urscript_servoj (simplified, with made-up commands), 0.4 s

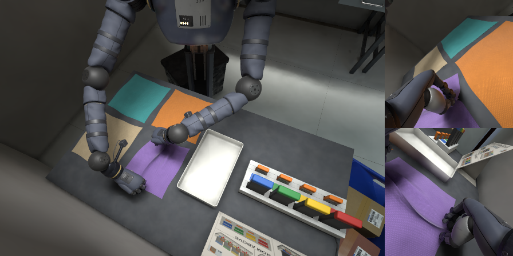R joints 52 28 -64 43 -80 53 108, 629 -216 16, 0 1 -100, 42 91 1, 17, tips 15 17 125, 24 51 125, 6 47 125, -9 40 66, -21 39 60. L joints 46 1 -69 64 76 -68 -67, 435 -129 42, 1 -1 -100, 43 90 0, 0, tips 13 -33 124, 22 -43 123, 7 -45 124, -10 -43 56, -22 -42 50. Torso joints 797. Base. Camera 820 72 891, -47 -9 -88, -7 100 -6
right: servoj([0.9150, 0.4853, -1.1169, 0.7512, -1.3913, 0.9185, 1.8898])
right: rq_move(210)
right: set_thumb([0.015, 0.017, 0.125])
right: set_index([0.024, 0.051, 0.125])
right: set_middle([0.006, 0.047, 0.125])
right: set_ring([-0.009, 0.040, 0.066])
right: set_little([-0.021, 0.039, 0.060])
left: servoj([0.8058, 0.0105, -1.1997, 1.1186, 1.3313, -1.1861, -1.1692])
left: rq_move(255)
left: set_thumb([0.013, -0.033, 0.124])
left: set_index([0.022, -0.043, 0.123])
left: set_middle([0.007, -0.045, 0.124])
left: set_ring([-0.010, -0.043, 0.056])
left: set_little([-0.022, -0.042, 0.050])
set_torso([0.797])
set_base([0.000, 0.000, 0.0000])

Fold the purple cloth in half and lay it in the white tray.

right: servoj([0.9069, 0.4821, -1.1088, 0.7379, -1.3805, 0.9188, 1.8674])
right: rq_move(255)
right: set_thumb([0.016, 0.036, 0.122])
right: set_index([0.023, 0.046, 0.123])
right: set_middle([0.006, 0.043, 0.123])
right: set_ring([-0.009, 0.040, 0.063])
right: set_little([-0.021, 0.039, 0.058])
left: servoj([0.8070, 0.0086, -1.1985, 1.1124, 1.3337, -1.1870, -1.1734])
left: rq_move(254)
left: set_thumb([0.017, -0.056, 0.116])
left: set_index([0.020, -0.037, 0.120])
left: set_middle([0.005, -0.037, 0.120])
left: set_ring([-0.011, -0.043, 0.056])
left: set_little([-0.021, -0.042, 0.050])
set_base([0.000, 0.000, -0.0004])
